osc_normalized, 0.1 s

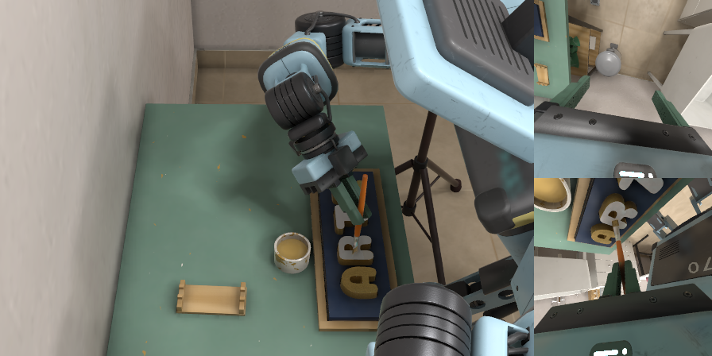R 345 11 132, -51 51 -70, -72 -70 1, 9. L 395 477 330, 0 0 -100, 0 100 0, 110. Base. Camera 525 749 1016, -3 -68 -73, -100 2 2

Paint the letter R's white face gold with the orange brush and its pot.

[0.024, 0.025, 0.000, 0.000, 0.000, 0.000, 1.00, 0.000, 0.000, 0.000, 0.000, 0.000, 0.000, -1.00, 0.000, 0.000, 0.000]
